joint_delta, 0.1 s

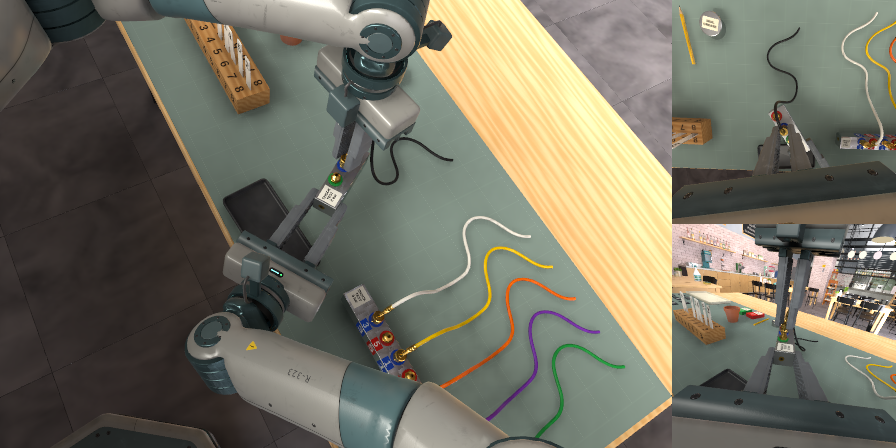R joints 92 -7 -124 109 4 -84 -58, 614 215 85, 86 42 -27, 44 -90 0, 35. L joints 89 38 -82 89 89 -98 54, 671 249 128, 0 0 -100, 7 -100 0, 15. Torso joints 635. Camera 375 1 731, 33 26 -91, 80 -58 13

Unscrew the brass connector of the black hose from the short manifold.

R499499500500498494501490 L499503502503502502890485
